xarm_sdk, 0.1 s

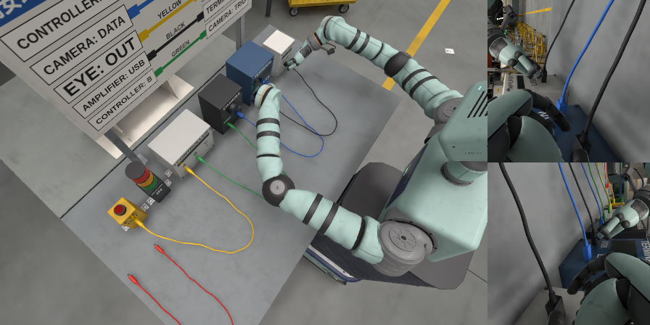R 683 -246 58, 58 2 -81, -3 100 0, 16, tips 18 19 91, 15 58 92, 6 37 55. L 682 -46 58, 58 -2 -82, 3 100 -1, 16, tips 17 -19 91, 15 -58 92, 6 -37 55. Base. Camera 381 482 821, 22 -32 -92, -79 -61 2
right.set_servo_cartesian([683.0, -246.3, 58.3, -179.9, 35.4, -178.2])
right.set_gripper_position(169)
right.move_thumb(18.3, 19.1, 90.6)
right.move_index(14.8, 58.3, 92.0)
right.move_middle(5.7, 37.2, 54.7)
left.set_servo_cartesian([682.3, -45.6, 57.8, -179.5, 35.3, 178.4])
left.set_gripper_position(168)
left.move_thumb(17.3, -19.1, 90.7)
left.move_index(15.5, -58.3, 92.0)
left.move_middle(5.6, -36.9, 54.5)
base.move(0.0, 0.0, 0.0)

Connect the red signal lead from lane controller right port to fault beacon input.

right.set_servo_cartesian([660.3, -241.1, 77.0, -180.0, 35.2, -178.2])
right.set_gripper_position(194)
right.move_thumb(15.2, 17.8, 90.6)
right.move_index(14.2, 61.9, 91.5)
right.move_middle(5.7, 36.2, 60.2)
left.set_servo_cartesian([659.5, -41.0, 76.7, -179.6, 35.1, 177.8])
left.set_gripper_position(200)
left.move_thumb(14.6, -17.8, 90.8)
left.move_index(13.7, -61.2, 92.0)
left.move_middle(5.6, -37.1, 59.9)
base.move(-0.3, 0.0, 0.0)
